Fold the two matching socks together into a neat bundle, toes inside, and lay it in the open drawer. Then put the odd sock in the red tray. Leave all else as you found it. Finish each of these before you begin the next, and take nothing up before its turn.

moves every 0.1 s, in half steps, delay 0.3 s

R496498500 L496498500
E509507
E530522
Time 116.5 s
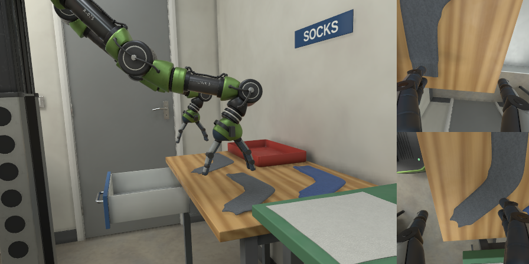C507 R522556467500600500597500526126t500425646i512574647m488574647e457472473 L491556616500600500403500474126t500575645i512426647m488426647e430468599

E552537
E560543
E546533
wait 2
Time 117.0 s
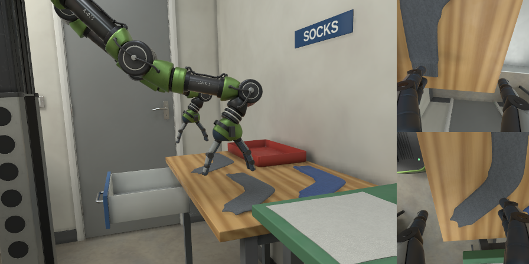C507 R522557467500600500597500526126t500425646i512574647m488574647e457472473 L491556616500600500403500474126t500575645i512426647m488426647e430468599

hold
hold
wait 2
R502496509497504495500t500503500i500497500m500497500 L497496506500496498500t500497500i500504500m500504500
R509494518496508491500t500511500i500489500m500489500 L498494512500492498500t500488500i500512500m500512500
R518494534489514482500t500512500i500489500m500489500 L497492524503482496500t500488500i500512500m500512500
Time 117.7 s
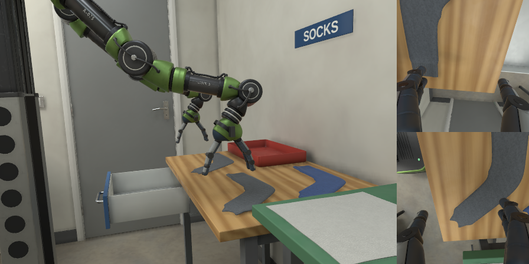C507 R522556467500600500597500526126t500425646i512574647m488574647e457472473 L491556616500600500403500474126t500575645i512426647m488426647e430468599

R527494548487520475500t500511499i500489499m500489499 L497490534503476496500t500489500i500511500m500511500
R533494559481524470500t500511499i500490499m500490499 L498490542505470495500t500489500i500511500m500511500
R538492564482528468500t500511500i500489500m500489500 L499488547505468493500t500489500i500511500m500511500
R535490570482530466500t500512500i500488500m500488500 L499488549505466493500t500489500i500511500m500511500
R533488572484532464500t500513500i500487500m500487500 L499486549505466495500t500489500i500511500m500511500
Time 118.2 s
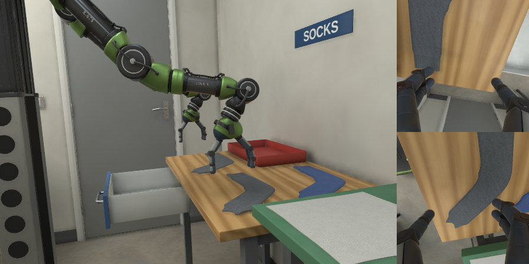C507 R526556472510599493598491518103t500439646i512560647m488560647e455474476 L491556620501600502407502464104t500561646i512441647m488441647e429468601

R524486574488532465500t500512500i500488500m500488500 L497486548503466494500t500489500i500511500m500511500
R518484575492534466500t500512500i500488500m500488500 L495484548503466494500t500489500i500511500m500511500
R511482578494536468500t500512500i500488500m500488500 L493486548503464494500t500489500i500512500m500512500
R509478579496536469500t500512500i500488500m500488500 L490484549503464494500t500488500i500512500m500512500
R502478582500538469500t500512500i500488500m500488500 L491486547503464496500t500488500i500512500m500512500
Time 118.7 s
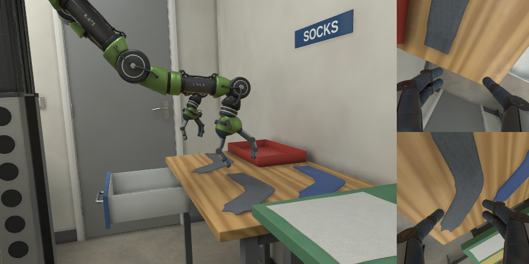C507 R534554489532591475594466496064t500459645i512540647m488540647e450477486 L491553631505600506420507440066t500542646i512459647m488459647e426469607

R496480583502538470500t500503500i500498500m500498500 L489486549503464496500t500495500i500504500m500504500
R486480585506540471500t500512497i500491498m500491498 L487484546503464496500t500492498i500507499m500507499
R481480586509540473500t500502500i500498500m500498500 L485482546501464496500t500496500i500504500m500504500
R473480586511540476500t500510497i500492498m500492498 L483482546500464498500t500492498i500506499m500506499
R471480588513540476500t500499501i500499501m500499501 L485482546500464498500t500484495i500513497m500513497
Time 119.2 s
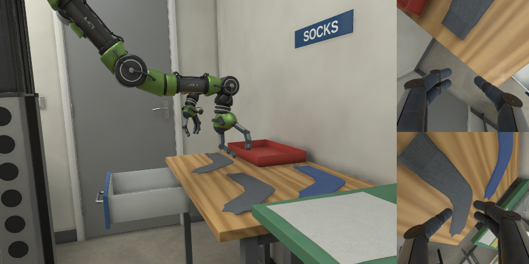C507 R535549506543583463579446471037t500474645i512527646m488527646e445479493 L490550642506599509439511421039t500528646i512472647m488472647e423470612

R464480589514540478500t500505499i500496499m500496499 L485482546500466498500t500496499i500503499m500503499
R458482590518540481500t500497502i500502501m500502501 L483482544500466498500t500504502i500498501m500498501
R450484590521542486500t500497501i500501501m500501501 L480482541500466498500
R444484591523542486500 L478482541498464498500
R440484590525542488500 L478480541498464498500
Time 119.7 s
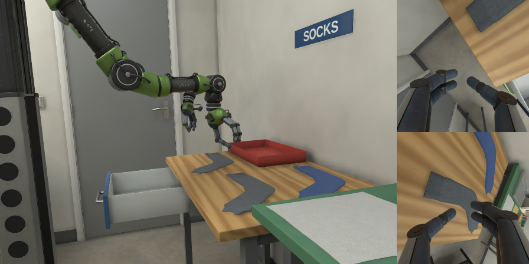C507 R529545525545579457556438445025t500480644i512522646m488522646e438482499 L487547652504599511462512408022t500519644i512480646m488480646e420470617

R433486591526540491500 L478480541498464500500t500501500
R430486590527540495500 L478480539498466500500
R425488591529538497500 L477480536496466499500
R419488590530538502500 L475480534496466499500
R415488590530538504500 L475480534496468499500
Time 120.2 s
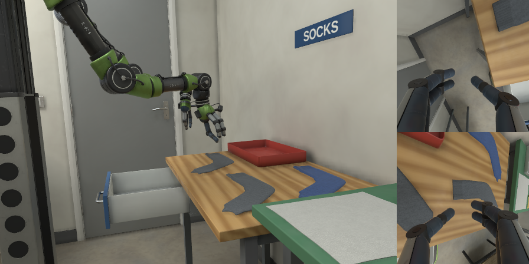C507 R516542545538583459531447421030t500476645i512523647m488523647e431484503 L483543661502599510487511401029t500524646i512477647m488477647e416471621

R413486591531538506500 L475480532496468499500
R410486588531536506500 L474480532496468499500
R406484588533534510500 L474480530494468499500
R402480587532532512500 L472480529494468499500
R400478586533532517500 L474478528494470499500
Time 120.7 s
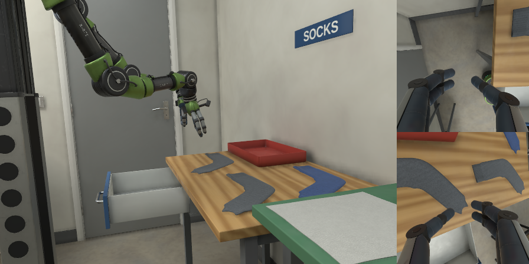C507 R498540565525592469507466406030t500476645i512523647m488523647e424486505 L478540669501600508512507401030t500524645i512477647m488477647e412472624

R396478584533532519500 L474478528494470499500
R399478580533530521500 L475480526494472499500
R404478575531526520500 L475480524494472499500
R421482560525520517500 L480484519494478499500
R443486542518516512500 L486488511496484499500
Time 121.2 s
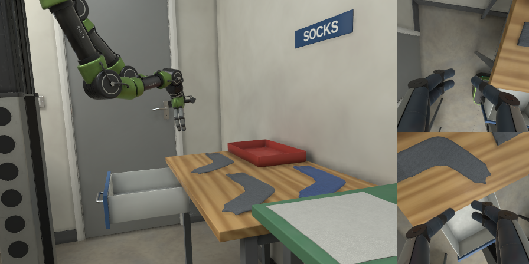C507 R477536585509599488486489402030t500476645i512523647m488523647e417488506 L472536675500600503534503406030t500524645i512477647m488477647e407473627

R469492523511510506500 L491492504
hold
hold
L498498498
hold
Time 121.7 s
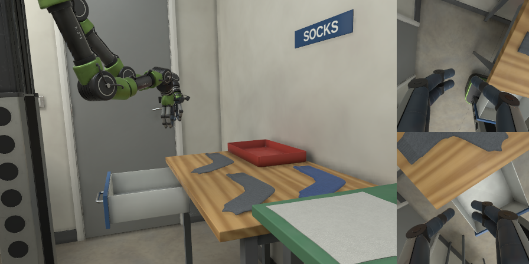C507 R465534594500600500476500403030t500476645i512523647m488523647e414489505 L470534678500600500544500410030t500524645i512477647m488477647e405473628

hold
hold
R497498495 L497496495
R497498493 L497494495
hold
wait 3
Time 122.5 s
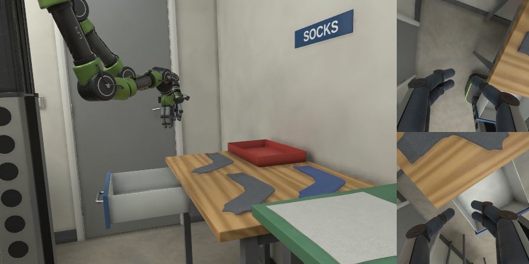C507 R465534594500600500476500403030t500476645i512523647m488523647e413489505 L469533678500600500544500410030t500524645i512477647m488477647e405473628

B502497497
B507486489
B514472478
B521459469
B525452463
B526449461
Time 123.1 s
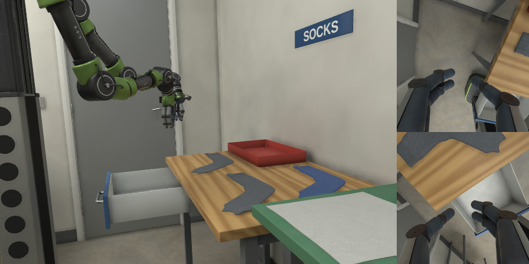C507 R468533590501600499474500403030t500476645i512523647m488523647e415489503 L474534675501600499542499409030t500524645i512477647m488477647e408473626

R498498498 B523453464
B519463471
B512477481
hold
hold
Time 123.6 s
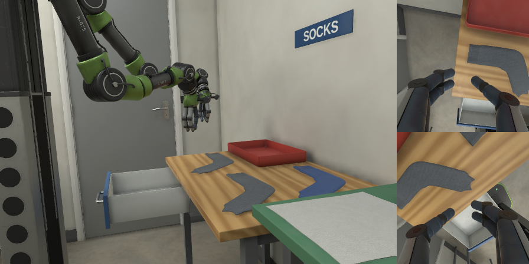C507 R497534550500600501461500408030t500476645i512523647m488523647e430489472 L514533633500600501529501404030t500524645i512477647m488477647e441473595

hold
hold
hold
hold
hold
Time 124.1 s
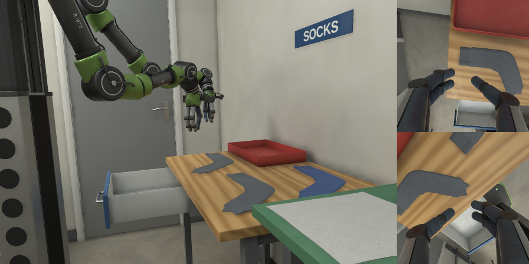C507 R496533549501600499460500408030t500476645i512523647m488523647e431489469 L515534632500600500528499404030t500524645i512477647m488477647e444473592

hold
hold
hold
hold
hold
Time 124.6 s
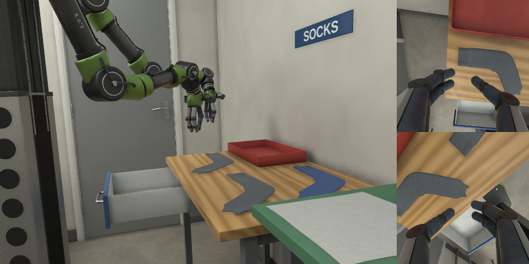C507 R498533548500600500460500408030t500476645i512523647m488523647e431489469 L516533630500600500528500404030t500524645i512477647m488477647e444473592

hold
R498504496 L498502496
R496514498e502516502 L496514498e502514502
R496532500e502532502 L496532500e502530502
R498548500e502548502 L496548500e504546502
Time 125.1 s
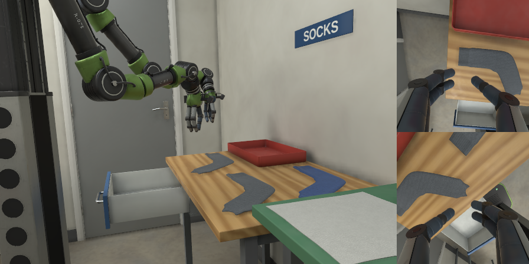C507 R498534548500600500460500408030t500476645i512523647m488523647e431489469 L516533630500600500528500404030t500524645i512477647m488477647e444473592

R500562498e502552502 L498560498e504550502
R500562498e502552502 L500562498e504550502
R498558496e502552502 L498556496e504550502
R498550498e502552502 L498550498e504550502
R498550498e502552502 L498548498e502550502
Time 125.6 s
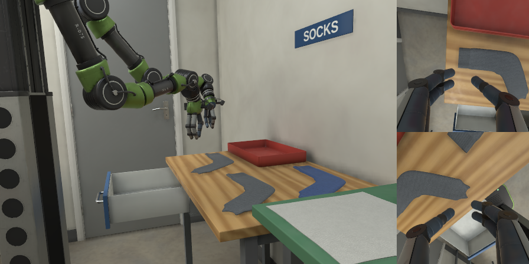C507 R497544548500600500460500408030t500476645i512523647m488523647e431498469 L516544631500600500528500404030t500524645i512477647m488477647e444482592

R498548498e502552502 L498548498e504550502
R498550498e502552502 L498550498e504550502
R498550498e502552502 L498550498e502550502
R498550498e502552502 L498548498e502550502
R498542498e504550504 L498540498e502550502
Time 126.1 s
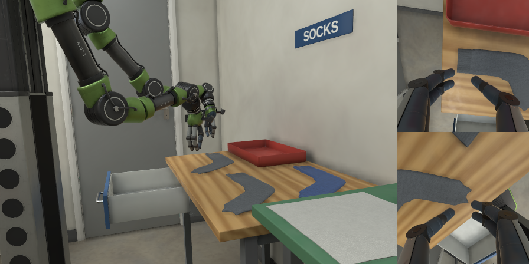C507 R497554548500600500460500408030t500476645i512523647m488523647e431507469 L516554631500600500528500404030t500524645i512477647m488477647e444491592

R498526498e504540504 L498524498e502540502
hold
R498502498
hold
hold
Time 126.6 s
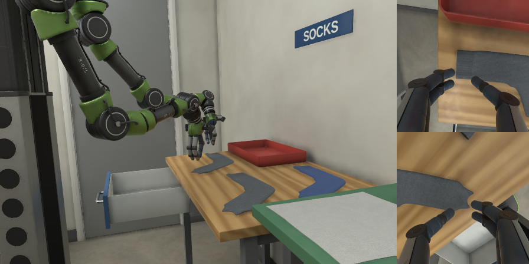C507 R497563548500600500460500408030t500476645i512523647m488523647e431519469 L516563631500600500528500404030t500524645i512477647m488477647e444503592

hold
R500514500 L500512498500500498500
R500528502 L502528500502500494500
R502550502500502500500 L502552502502502490500
R504562504 L504564502504502488500
R502564502 L502564502504502488500
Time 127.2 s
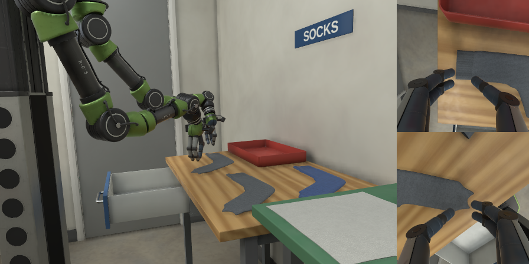C507 R498565548500600500460500408030t500476645i512523647m488523647e431519469 L516564631501600500528500404030t500524645i512477647m488477647e444503592

R502552502 L502552500
R500534500 L500534500
R500520500 L500518498
L498510498500500498500
R498508498
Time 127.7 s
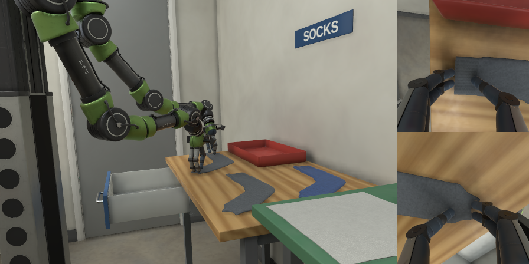C507 R498577549500600500459500409030t500476645i512523647m488523647e432519470 L517577632508600502527500404030t500524645i512477647m488477646e443504592

Rt500499501
hold
Rt500498501
Ri500499500
Lt500501501
Lm500499501
R498508498t500504501i500495501m500495500 L498508496t500496501i500505500m500504501
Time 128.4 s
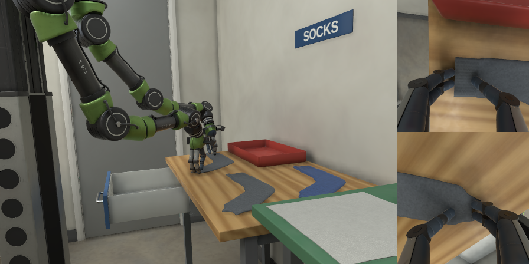C507 R498577549501600500459501409029t500477645i512523646m488523647e432518470 L517577632509600502527500404029t500524645i512477647m488477646e444503593

R500508502 L500506492t500496500
R502508504t500505500i500495500m500494500 L500506488t500495500i500505500
R502508504t500506500i500494500m500494500 L500506486t500494500i500505500m500506500
R500508504t500505500i500494500m500494500 L500506486i500505500
R500508504t500504500m500494500 L500506486t500495500i500505500m500506500
R500508502t500505500i500495500m500494500 L500506488t500495500i500505500m500505500
R500508502i500495500m500494500 L500506488t500495500i500505500m500505500
